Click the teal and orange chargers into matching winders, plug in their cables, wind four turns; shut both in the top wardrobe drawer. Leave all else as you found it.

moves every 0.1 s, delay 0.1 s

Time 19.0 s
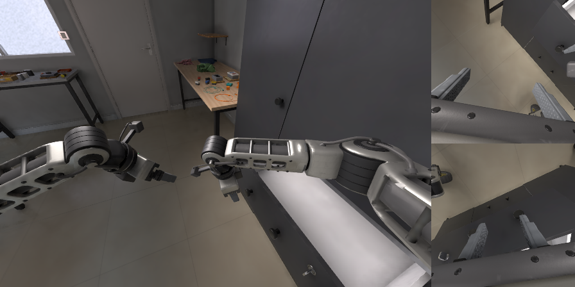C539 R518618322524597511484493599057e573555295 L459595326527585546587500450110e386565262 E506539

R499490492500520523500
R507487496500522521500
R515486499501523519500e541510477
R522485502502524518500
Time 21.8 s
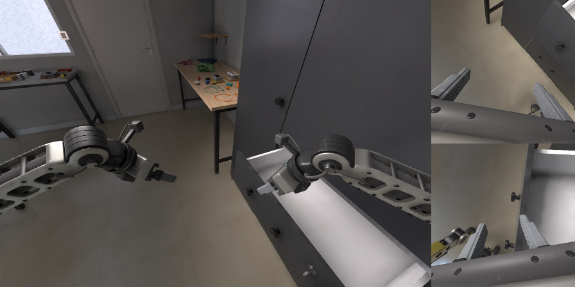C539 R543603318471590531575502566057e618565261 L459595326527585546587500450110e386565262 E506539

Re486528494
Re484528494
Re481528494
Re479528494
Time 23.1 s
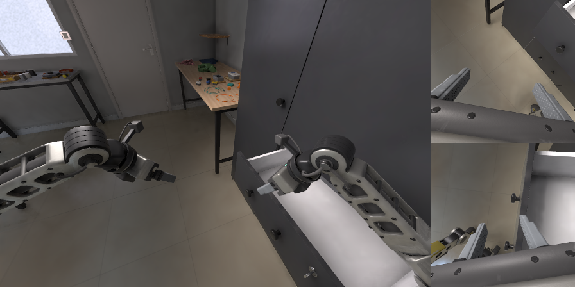C539 R543603319471590532575501566057e603588257 L459595326527585546587500450110e386565262 E506539

B528501534
L499501500 B534501542
R499500501 B540501548
B546502555
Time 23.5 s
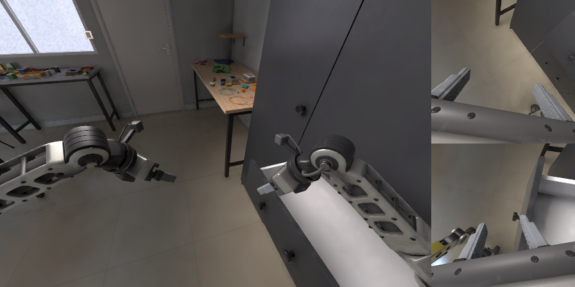C539 R543603319471590532575501566057e603588256 L459595326527585546587500450110e386565262 E506539

B551503561
B555504566
L499500500 B558504571
B561504575
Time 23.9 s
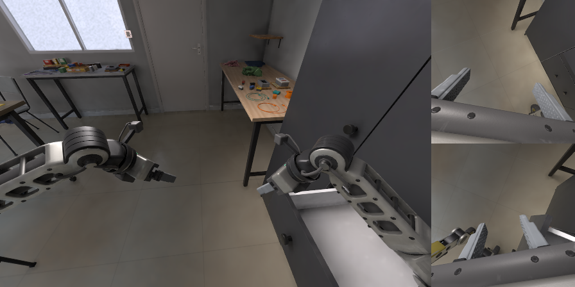C539 R543603319471590532575501566057e603588256 L459595326527585546587500450110e386565261 E506539

B564505578
B566505580
B568505582
R499500500 B568505583
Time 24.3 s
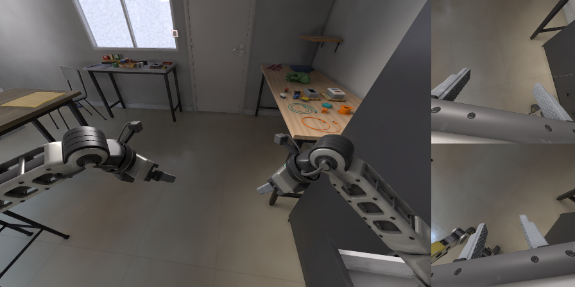C539 R543603319471590531575502566057e602588263 L459595325527585546587500450110e384565261 E506539

B568505583
B567505582
B566505580
B564505577
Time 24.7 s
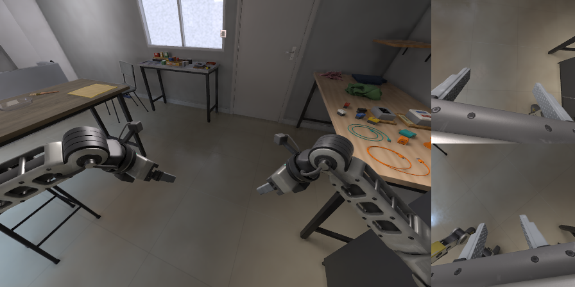C539 R542603319471590531575502566057e603588256 L459595325527585546587500450110e385565261 E506539

B561504574
B558504570
B554503566
B550503560
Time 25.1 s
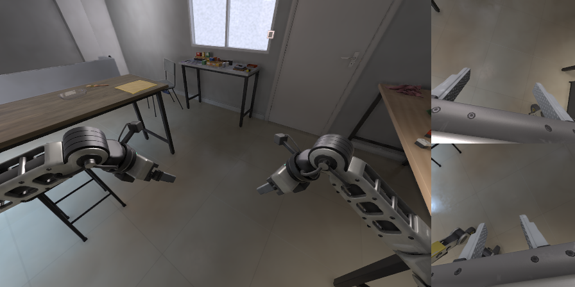C539 R542603319471590531575502566057e602588256 L459595325527585546587500450110e385565261 E506539

L500500500 B545502554
B539502547
R501500499 B533501541
B527501533
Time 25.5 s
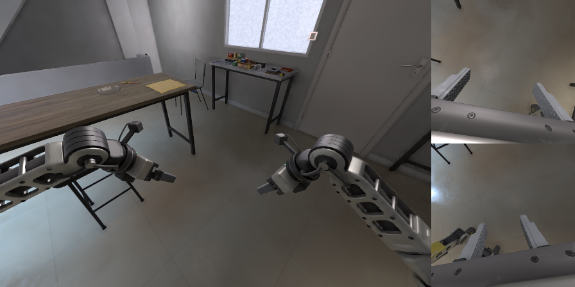C539 R542603318471590531575502566057e603588256 L459596325527585546587500450110e386565261 E506539

B521501525
B514500517
R501499499 L501499500 B507500509
B503500502
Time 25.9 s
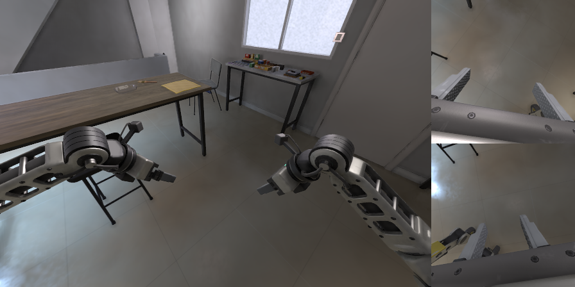C539 R543603318471590531575502566057e603588255 L459596325527585546586500450110e386565261 E506539

B503500495
B507500490
B512500485
B516499480
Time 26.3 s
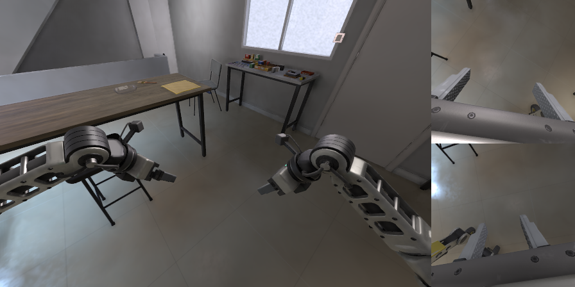C539 R543603318471590532575501566057e603588256 L459595326527585546587500450110e386565262 E506539

L501501501 B519499474
B523499469
B527499465
B530499460
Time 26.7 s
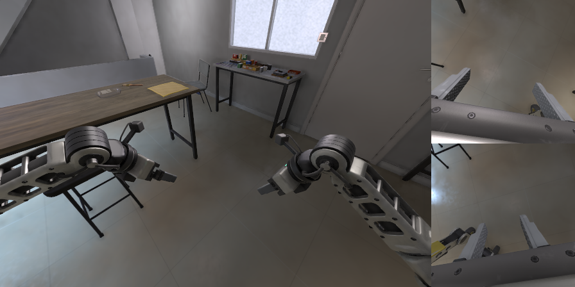C539 R543603318471590532575501566057e603588256 L460595326527585546587500450110e386565262 E506539

B533499455
B537499451
R501500500 B540498447
B543498442
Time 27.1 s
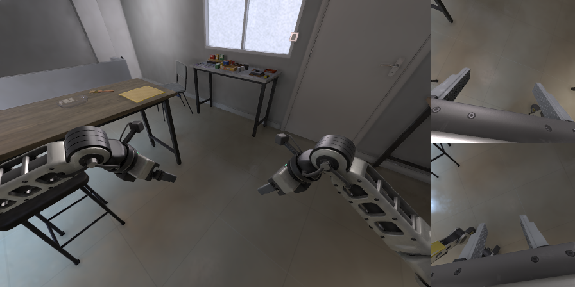C539 R543603318471590532575501566057e603588256 L460595326527585546587500450110e386565262 E506539

L501500500 B546497438
B548497435
B551497432
B553497429
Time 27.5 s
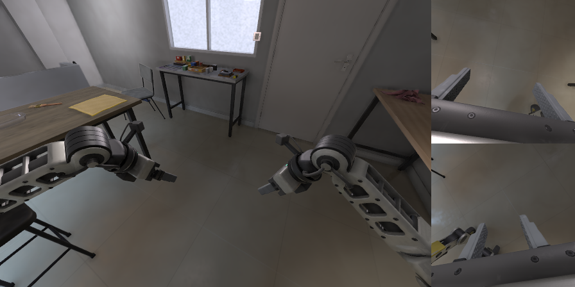C539 R543603318471590532575501566057e605588256 L460595326527585546586500450110e388566268 E506539

B555496426
L501500500 B557496423
R501501500 B559496421
B560495419
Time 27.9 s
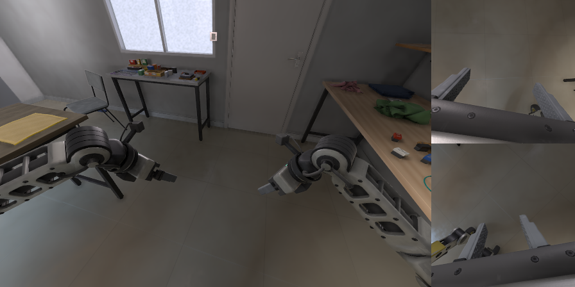C539 R543603318471590532575501566057e603588256 L460595326527585546587500450110e386566262 E506539

B561495417
B563495416
B564495415
R500500500 B564495414
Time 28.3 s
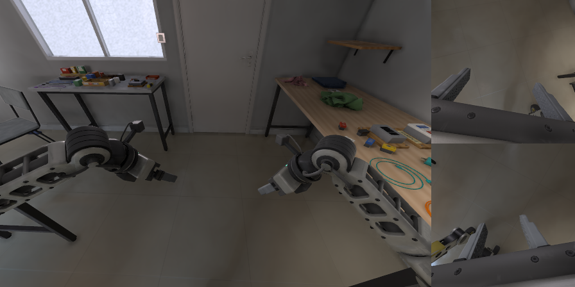C539 R543603318471590532575501566057e603588255 L460595326527585546587500450110e386566262 E506539

B564495414
B564495414
R500500500500501500500 B564495414
B563495414
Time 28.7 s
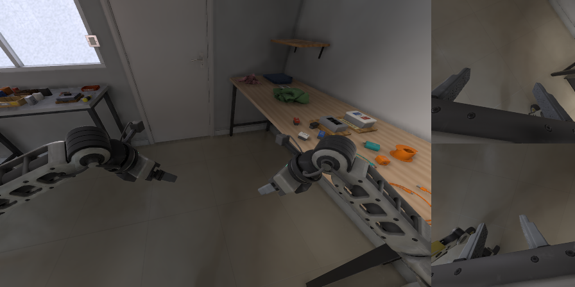C539 R543603318471590532575501566057e605588256 L460595326527585546586500450110e388566270 E506539

B562495415
B562495417
B561495418
B560496420
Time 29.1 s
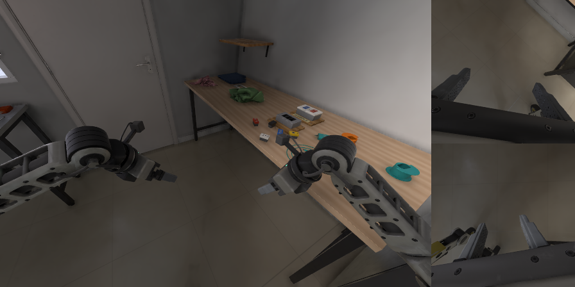C539 R543603318471590532576501565057e605588256 L460596326527585546586500450110e388566269 E506539

B558496422
B556496425
B554496427
B552497430
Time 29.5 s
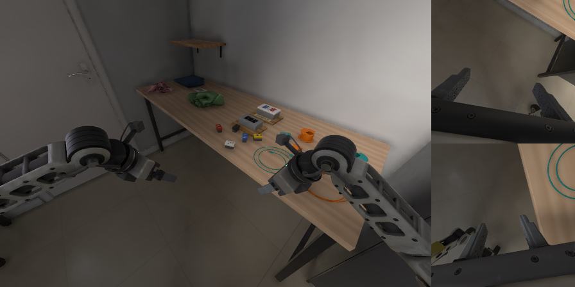C539 R543603318471590532576502565057e603588255 L460596326527585546587500450110e387566262 E506539

B549497433
B547497437
B544497441
R500500500 B541498445
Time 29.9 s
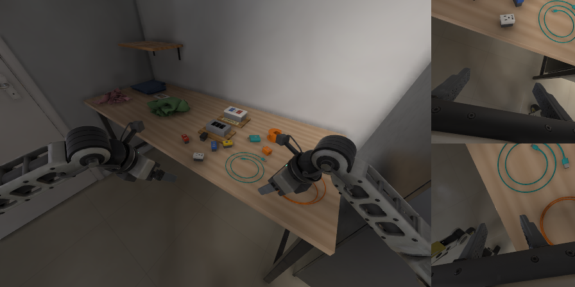C539 R543603318471590532576502565057e603588255 L460596326527585546587500450110e386566262 E506539

B538499449
B535499453
B532499457
R500500500 B528499462
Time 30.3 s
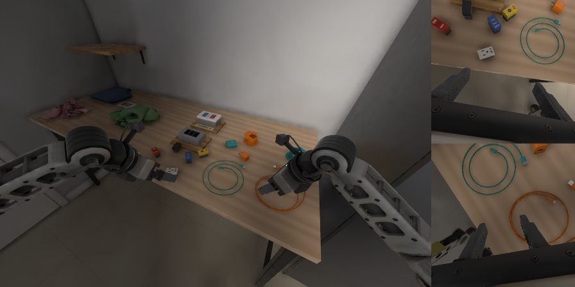C539 R543603318471590532576502565057e603588255 L460596326527585546587500450110e386566262 E506539

R500500500500499500500 L499499499 B524499467
B521499472
B517500477
R499500500 B513500482
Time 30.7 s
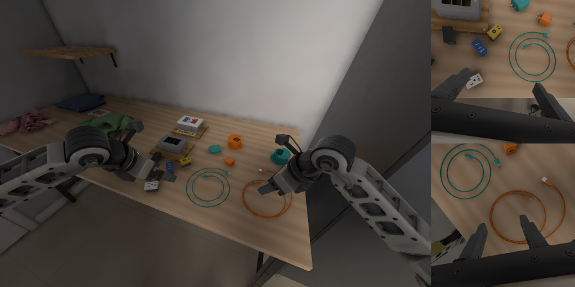C539 R543603318471590531575502566057e603588255 L460595326527585546587500450110e386565262 E506539

L499500499 B509500488
B506500493
hold
hold
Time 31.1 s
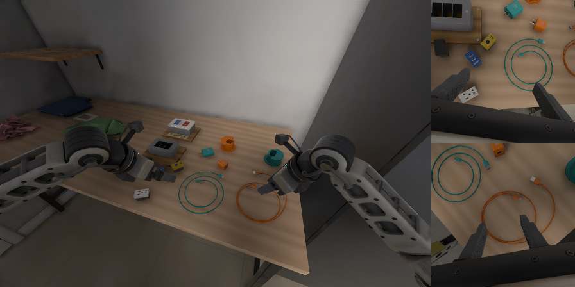C539 R543603318471590531575502566057e603588256 L459595326527585546587500450110e386565262 E506539

hold
hold
hold
B499500501
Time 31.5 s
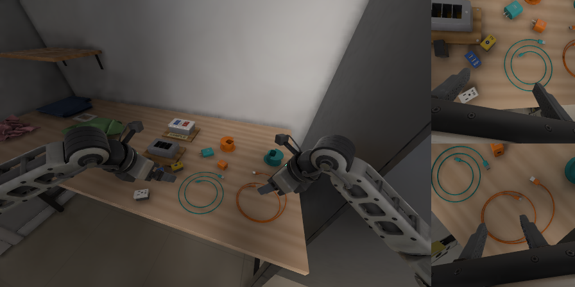C539 R543603318471590531575502566057e603588256 L459595326527585546587500450110e386565262 E506539

B492500508
B481500519
L499499498 B469499532
B458498543
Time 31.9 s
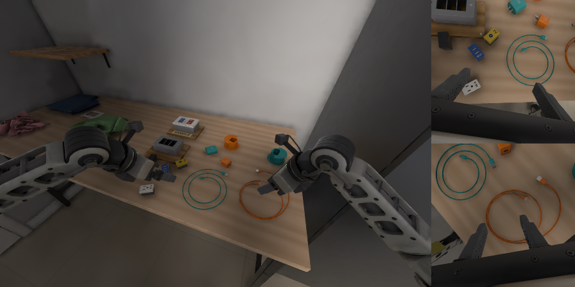C539 R543603318471590531575502566057e604588256 L459595325527585546587500450110e387565264 E506539

R499499499 B449498551
B442497558
L499500499 B438496563
R500500500 B435496566
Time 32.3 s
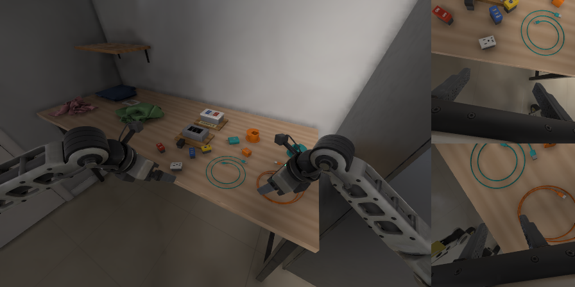C539 R543603318471590531575502566057e604588257 L459595325527585546587500450110e387565268 E506539

B435496566
B438496563
B443497558
B450498552
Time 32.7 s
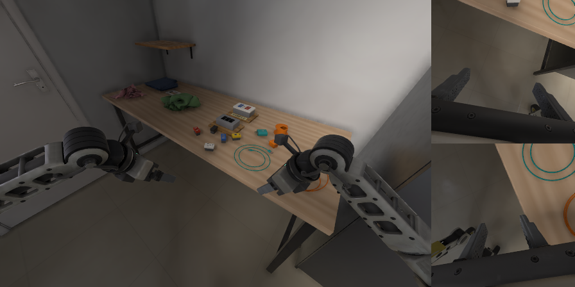C539 R543603319471590532575501566057e604588257 L459595326527584546586500450110e387565267 E506539

L500500501 B458498543
B468499533
L501500501 B480499521
R501501501 L501501502 B492500510
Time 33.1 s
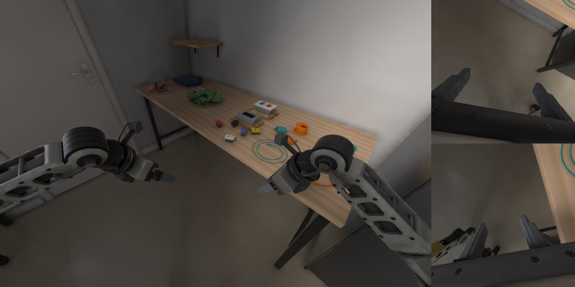C539 R543603319471590532575501566057e603588256 L459595326527584546586500450110e386565262 E506539

R502501501 L502501502 B504500509
B517500520
R499500501 B529501537
L499501501 B538502552
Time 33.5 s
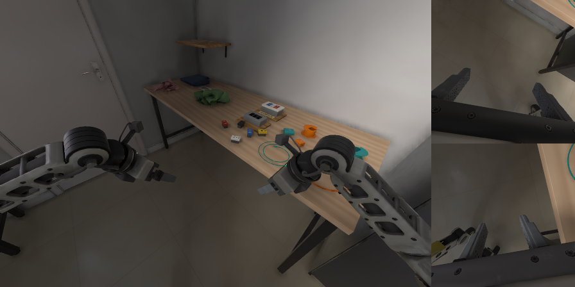C539 R543603319471590532575501566057e603588253 L459595326527584547587500450110e386565262 E506539

L498501501 B545503562
B549503568
B551503570
B549503567
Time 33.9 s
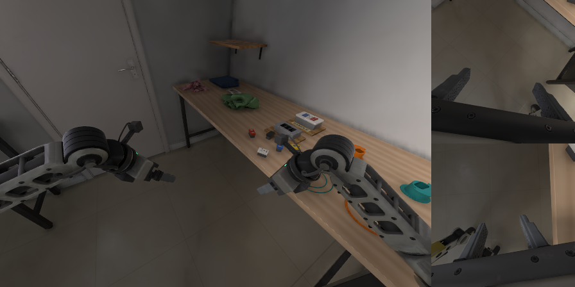C539 R543603319471590532575502566057e603588256 L459595326527585546587500450110e386565261 E506539

R499500500 B544503559
B535502549
B525501535
R501499498 B513501519
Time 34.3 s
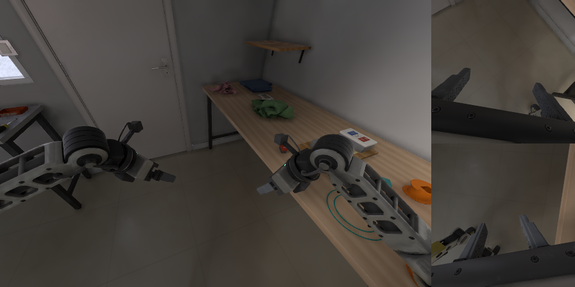C539 R543603318471590531575502566057e603588256 L459595325527585546586500450110e386565261 E506539

L501499499 B504500504
L501499499 B500500495
R501500500 B500500490
B501500486
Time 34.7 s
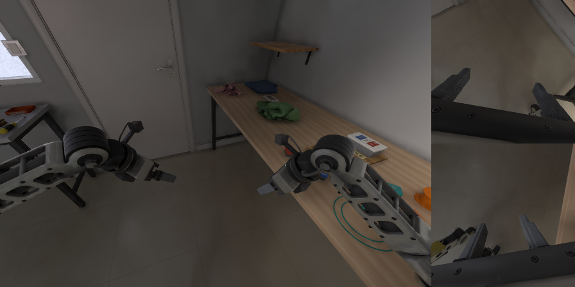C539 R543603318471590531575502566057e603588256 L459595326527585546587500450110e386565261 E506539

B503500482
B504500477
R501500500 L501500501 B504500473
B504500468
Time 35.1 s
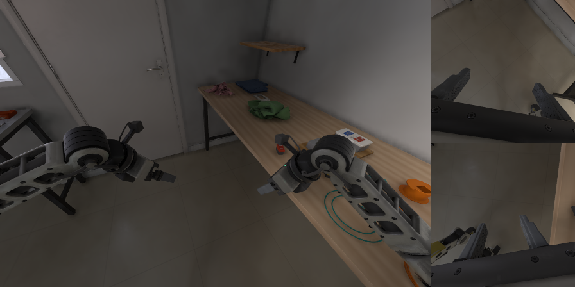C539 R543603319471590531575502566057e603588257 L459595326527585546587500450110e385565260 E506539

B505500463
B506499459
B506499455
L501500500 B506500451
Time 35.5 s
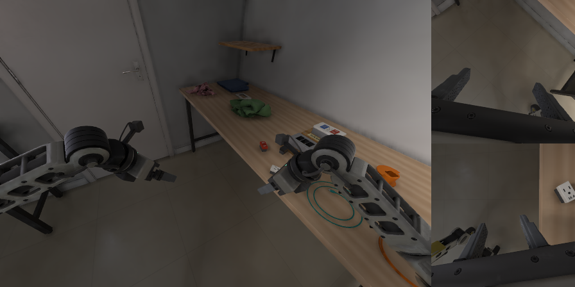C539 R543603318471590532575502566057e603588256 L460595326527585546587500450110e386565262 E506539

R500500499 B507500448
B508500444
B508499440
R501500500 B508499436
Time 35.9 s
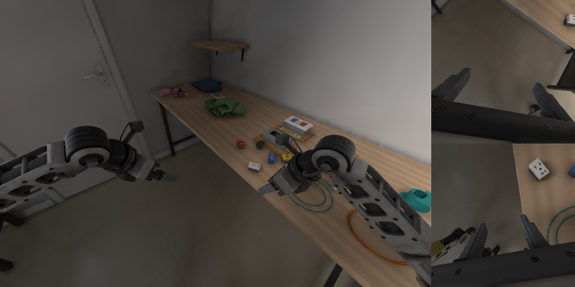C539 R543603318471590531575502566057e602588257 L460595326527585546587500450110e385565259 E506539

B508500434
B509500431
B510499428
L501500500 B510499425
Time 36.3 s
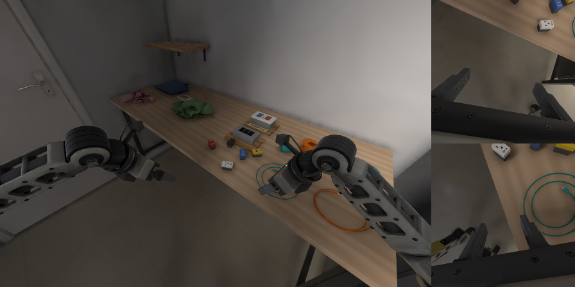C539 R543603318471590532575501566057e603588258 L460595326527585546587500450110e385566258 E506539

B510499423
B510499421
B510499419
B511500417
